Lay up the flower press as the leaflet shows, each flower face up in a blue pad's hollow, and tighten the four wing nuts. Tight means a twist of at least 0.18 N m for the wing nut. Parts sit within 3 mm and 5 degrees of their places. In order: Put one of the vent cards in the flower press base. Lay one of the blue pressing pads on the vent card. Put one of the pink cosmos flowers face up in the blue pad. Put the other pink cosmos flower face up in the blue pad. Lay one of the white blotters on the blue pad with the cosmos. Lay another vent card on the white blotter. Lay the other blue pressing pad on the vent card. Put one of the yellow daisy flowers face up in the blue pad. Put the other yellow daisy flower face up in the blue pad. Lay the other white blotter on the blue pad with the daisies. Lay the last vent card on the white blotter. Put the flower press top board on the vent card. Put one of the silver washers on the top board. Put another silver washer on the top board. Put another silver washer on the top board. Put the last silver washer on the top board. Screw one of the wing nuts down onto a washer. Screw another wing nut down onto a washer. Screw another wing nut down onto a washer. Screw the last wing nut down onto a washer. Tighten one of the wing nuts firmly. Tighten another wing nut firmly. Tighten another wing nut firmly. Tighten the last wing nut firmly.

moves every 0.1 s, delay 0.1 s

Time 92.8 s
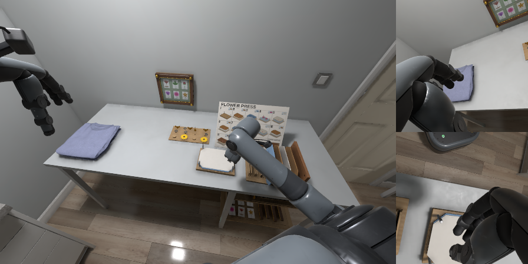C543 R548641362529573561443565450013t517532624i525561624m506562624r487541566e591610276 L421550317500600499537500407096t517513622i529394623m506393625r482393621e375544235 E478543

R529494504494514510500
R530497504494513510500
R530499503493513511500
R530499504493513511500
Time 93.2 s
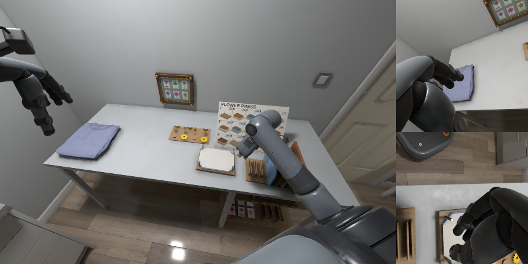C543 R561639363528584547424549457013t517532624i525561624m506562624r487541566e592610275 L421550317500600499537500407096t517513622i529394623m506393625r482393621e376544235 E478543

R531500504493513510500
R531500504493512510500e510492502
R530499504494512510500e511491503
R530500503494513510500e506493504
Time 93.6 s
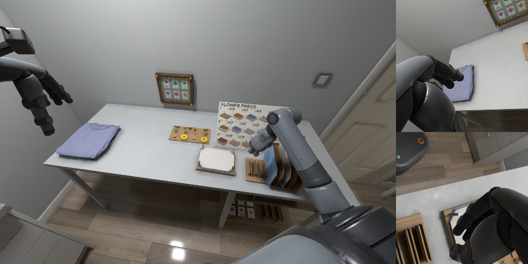C543 R575639364521592533410532469013t517532624i525561624m506562624r487541566e594609275 L421550317500600499537499407096t517513622i529394623m506393625r482393621e376544235 E478543

R529501503493513510500e507492504
R528502503493513510500e510489505
R527503504493513510500e507491506
R527504504493513510500e503493508
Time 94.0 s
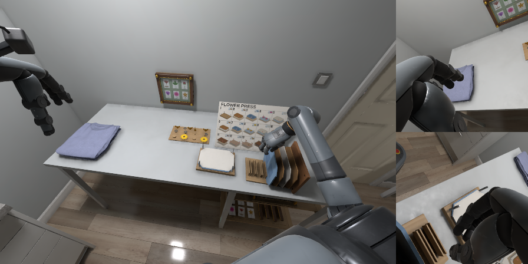C543 R587640365511597520402514486013t517532624i525561624m506562624r487541566e597605277 L421550317500600499537500407096t517513622i529394623m506393625r482393621e376544235 E478543

R527504503494513510500
R526505502494513511500
R525505502494513510500
R525505502494512509500
